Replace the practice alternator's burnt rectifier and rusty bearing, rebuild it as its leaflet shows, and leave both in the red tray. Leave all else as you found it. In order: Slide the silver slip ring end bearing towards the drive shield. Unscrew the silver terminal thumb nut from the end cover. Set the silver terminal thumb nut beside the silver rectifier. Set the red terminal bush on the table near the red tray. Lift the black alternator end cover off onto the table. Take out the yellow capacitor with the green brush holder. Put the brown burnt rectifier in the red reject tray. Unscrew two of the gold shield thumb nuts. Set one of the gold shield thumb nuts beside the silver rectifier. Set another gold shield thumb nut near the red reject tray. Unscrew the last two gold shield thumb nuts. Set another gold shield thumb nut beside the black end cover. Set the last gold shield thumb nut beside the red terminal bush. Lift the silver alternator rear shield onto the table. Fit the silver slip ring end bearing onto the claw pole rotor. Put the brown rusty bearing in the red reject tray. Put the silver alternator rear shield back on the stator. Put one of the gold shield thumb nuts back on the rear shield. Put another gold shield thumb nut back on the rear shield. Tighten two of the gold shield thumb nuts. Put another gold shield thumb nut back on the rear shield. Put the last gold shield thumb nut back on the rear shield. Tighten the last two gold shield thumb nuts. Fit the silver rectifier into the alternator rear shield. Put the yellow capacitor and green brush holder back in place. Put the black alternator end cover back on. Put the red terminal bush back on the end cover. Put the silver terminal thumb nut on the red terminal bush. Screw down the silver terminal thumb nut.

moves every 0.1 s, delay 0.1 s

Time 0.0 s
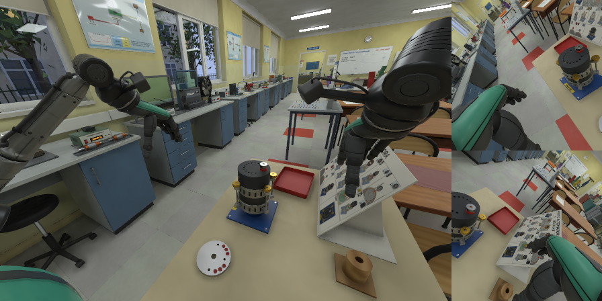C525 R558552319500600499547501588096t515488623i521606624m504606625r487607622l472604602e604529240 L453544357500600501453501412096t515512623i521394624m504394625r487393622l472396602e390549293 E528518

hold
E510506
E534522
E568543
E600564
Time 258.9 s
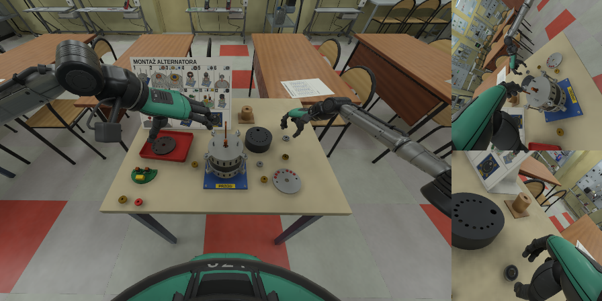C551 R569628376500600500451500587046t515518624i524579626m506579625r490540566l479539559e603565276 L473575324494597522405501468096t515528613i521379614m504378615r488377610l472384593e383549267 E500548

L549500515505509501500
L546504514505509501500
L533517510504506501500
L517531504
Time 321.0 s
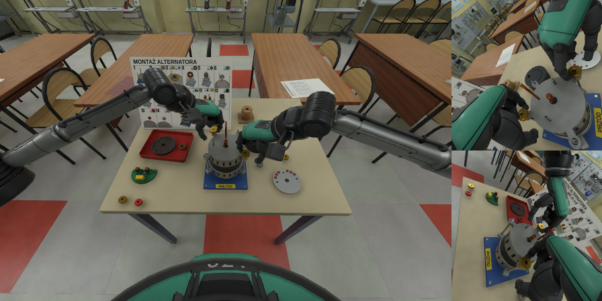C551 R517597320499600500424500565024t515522624i515578626m507543574r490540566l479539560e612558268 L487595342500600500422501437022t515478624i515424626m506457574r490460566l479461559e399560280 E500548

R508500494i501487498 L503500493
R506500493i502487498 L515500494
R506500503 L513499511i499495501
R503500513i502489499 L503499529i499492501
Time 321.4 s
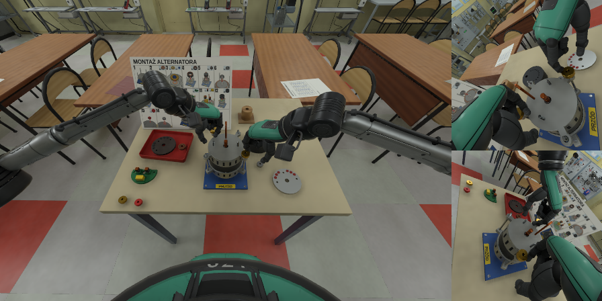C551 R521597319500600500425500566021t515522624i514573625m507543574r490540566l479539560e615556264 L488595340500600500423500437016t515478624i517437624m506457574r490460566l479461559e399561280 E500548

R485499509i501498500 L498499525
R469500498i500505501
R474500494i499507501
Ri500506501
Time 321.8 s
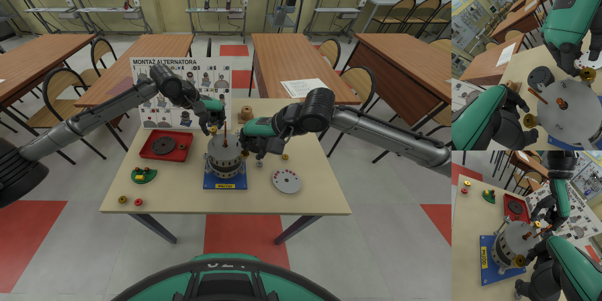C551 R516597322500600500424500565018t515522624i515566624m507543574r490540566l479539560e610559270 L489595348500600500423500437020t515478624i516429625m506457574r490460566l479461559e403560284 E500548

hold
Ri500501500
hold
hold
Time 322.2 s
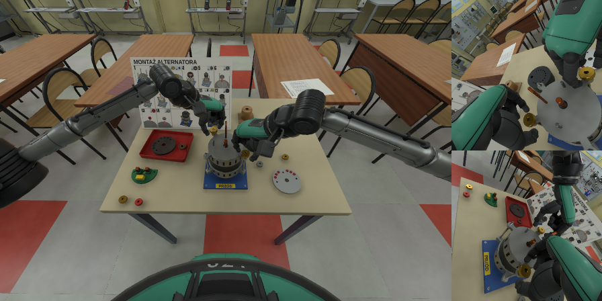C551 R513597321500600500424500565020t515522624i515572625m507543574r490540566l479539560e609560272 L489595349500600500423500437020t515478624i516429625m506457574r490460566l479461559e403560284 E500548

L499500501
R500500501
hold
hold
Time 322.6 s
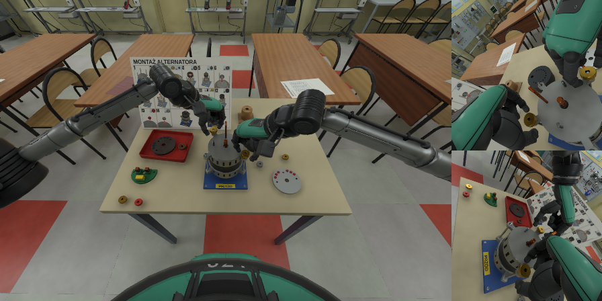C551 R514597321500600500424500565020t515522624i515571625m507543574r490540566l479539560e609560271 L489595349500600500423500437020t515478624i516429625m506457574r490460566l479461559e403560284 E500548

hold
hold
L493500504
R499499498 L486500506
R497499492 L486500500
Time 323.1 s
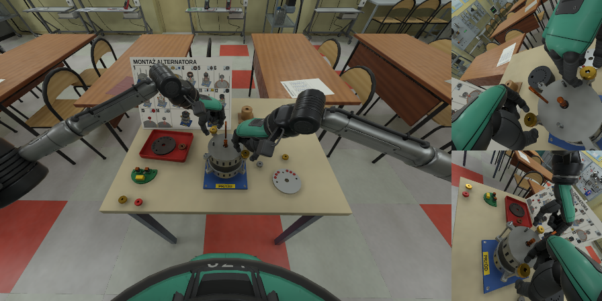C551 R514597322500600500424500565020t515522624i515571625m507543574r490540566l479539560e609560271 L488595349500600500423500437020t515478624i516429625m506457574r490460566l479461559e402560284 E500548

R496499485 L490500492
R503500486 L497499491
R510500490 L504499493i500502500
R509500498 L508500493
